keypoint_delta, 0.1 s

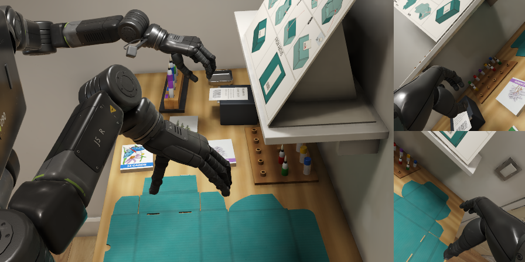R -40 545 681, 0 100 0, 100 0 9, 96, tips 15 -12 123, 21 106 124, 4 106 125, -13 107 122, -28 104 102. L -17 613 1236, 46 89 -1, -85 44 29, 31, tips 14 -24 124, 24 -70 125, 6 -70 125, -10 -40 66, -22 -39 60. Base. Camera 807, -3 54 84, 100 5 0

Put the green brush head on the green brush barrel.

R500500500 L518537467522495491523480489t500500500i500500500m500500500l500500500 B500500500
